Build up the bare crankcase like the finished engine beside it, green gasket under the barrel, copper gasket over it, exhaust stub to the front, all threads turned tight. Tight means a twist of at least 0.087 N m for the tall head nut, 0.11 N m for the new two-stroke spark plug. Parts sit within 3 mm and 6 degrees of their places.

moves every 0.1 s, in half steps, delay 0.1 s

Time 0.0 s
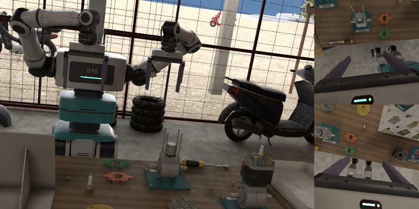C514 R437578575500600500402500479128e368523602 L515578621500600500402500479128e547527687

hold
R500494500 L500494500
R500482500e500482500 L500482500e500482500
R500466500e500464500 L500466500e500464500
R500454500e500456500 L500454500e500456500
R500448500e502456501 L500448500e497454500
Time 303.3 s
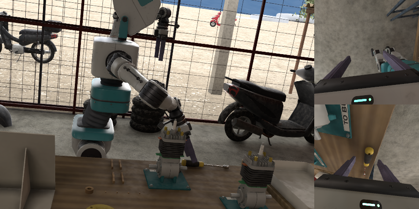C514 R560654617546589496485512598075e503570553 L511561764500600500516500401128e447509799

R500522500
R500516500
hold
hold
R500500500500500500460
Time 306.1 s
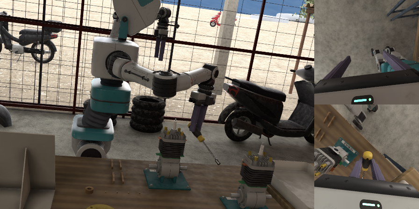C514 R557616611490600499576508565032e513560558 L511561764500600500516500401128e447509799

R501452493519548511500
R502452494522550508500
R504454495522550505500
R507452495523550504500
R510452495524548502500
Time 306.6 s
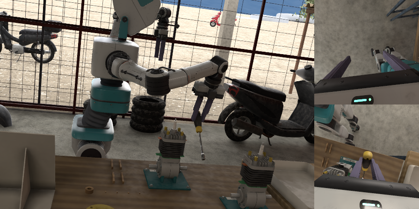C514 R557603610488596526597506523032e506558553 L511561764500600500516500401128e447509799

R508452494524548499500
R509450492524550497500
R511450493524550494500
R512450492524548494500
R513450490522548492500
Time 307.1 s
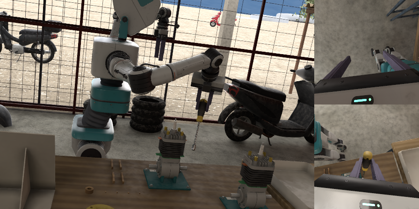C514 R560589608509586550597503477032e491556546 L511561764500600500516500401128e447509799

R515450489522550490500
R513450488520550486500
R514448486519548484500
R514448486517548483500e436504493
R513452485517546483500e442506498
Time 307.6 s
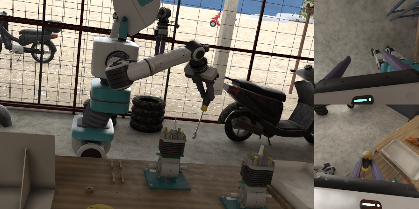C514 R564575605544572553576501435032e472555542 L511561764500600500516500401128e447509799

R507466488512532489500
R504484493505516494500
R504492495503508497500
R504492493504508495500e471470504
R501490493504510495500e455434509
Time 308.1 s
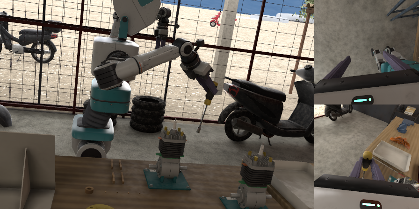C514 R566568602561564547560501420032e462555542 L511561764500600500516500401128e447509799

R500490497500508497500e461428512
R503490500500508497500e473440514
R504490498501508496500e476452513
R503492497504508495500e477458515
R501490496504508495500e477456518
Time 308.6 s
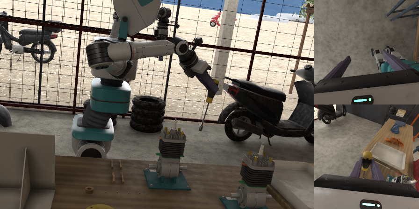C514 R567566601568561542552500415032e453539545 L511561764500600500516500401128e447509799

R501490496501510496500e479452522
R504478493504518493500e461412546
R507464485506530487500e448364587
R509454484504534483500e457368600
R507452485503526487500e472418576
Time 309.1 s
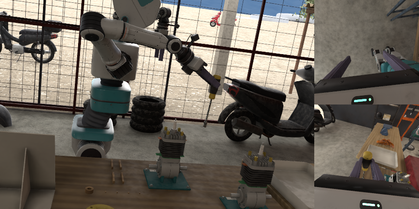C514 R568559598579553530535500406032e443517557 L511561763500600500516500401128e447509799

R504462485502514494500e485462542
R503480490
R501494496500500497500
hold
hold
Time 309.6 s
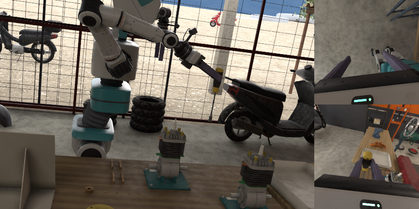C514 R569553596584549523526500404032e439505568 L511561763500600500516500401128e447509799

B497500500
B489500500
B477500500
B465500499
B455500499
